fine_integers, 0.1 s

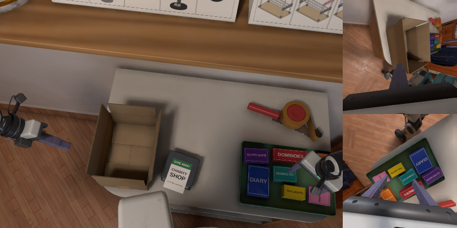R 240 -524 135, 0 0 -100, 85 53 0, 90. L 477 250 249, -17 -55 -82, -24 -78 58, 0. Base. Camera 124 -26 1239, 37 -8 -92, -19 -98 1
24007,-52356,13523,15160,27515,34,8969,47691,25030,24873,25025,-3730,-1197,0,0,0,0

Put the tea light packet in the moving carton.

22810,-52232,9723,10153,29733,34,8968,47681,25028,24878,25027,-3730,-1196,0,-13,0,-2
